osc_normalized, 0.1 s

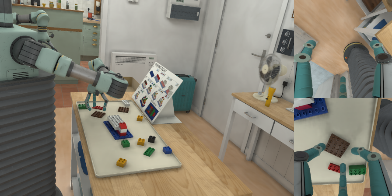R 403 -185 53, 0 0 -100, -45 89 0, 67, tips 0 -58 147, 28 17 148, -29 16 147. L 416 408 229, 0 0 -100, 71 -71 0, 142, tips 0 82 147, 71 -41 147, -71 -41 147. Base. Camera -472 -1247 648, 73 58 -35, 65 -75 12

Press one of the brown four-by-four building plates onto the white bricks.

[0.000, 0.000, 0.000, 0.000, 0.000, 0.000, 0.24, 0.000, 0.000, 0.000, -0.009, -0.003, -0.003, 0.007, -0.005, -0.003, 0.000, 0.000, 0.000, 0.000, 0.000, 0.000, -1.00, 0.000, 0.000, 0.000, 0.000, 0.000, 0.000, 0.000, 0.000, 0.000, 0.000, 0.000, 0.000]
